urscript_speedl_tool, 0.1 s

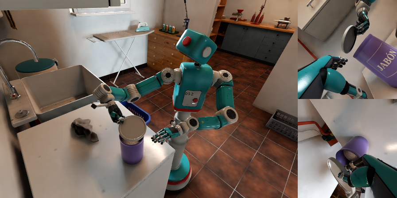R -86 429 421, 70 -9 -70, 7 100 -6, 0, tips 11 24 82, 13 34 83, 2 33 81, -9 30 81, -18 31 73. L 60 505 398, -67 64 -37, 56 77 31, 63, tips 10 8 81, 14 -70 82, 3 -70 83, -8 -70 80, -19 -69 68. Camera 620, 3 59 81, 100 -5 0

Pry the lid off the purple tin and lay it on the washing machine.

speedl(in_tool([0.002, -0.004, 0.000, 0.05, 0.00, 0.02]), a=5) # right
rq_move(255) # right
set_thumb([0.000, 0.000, 0.000]) # right
set_index([0.000, 0.000, 0.000]) # right
set_middle([0.000, 0.000, 0.000]) # right
set_ring([0.000, 0.000, 0.000]) # right
set_little([0.000, 0.000, 0.000]) # right
speedl(in_tool([-0.003, 0.005, -0.007, 0.00, 0.00, 0.00]), a=5) # left
rq_move(0) # left
set_thumb([0.000, 0.000, 0.000]) # left
set_index([0.000, 0.000, 0.000]) # left
set_middle([0.000, 0.000, 0.000]) # left
set_ring([0.000, 0.000, 0.000]) # left
set_little([0.000, 0.000, 0.000]) # left
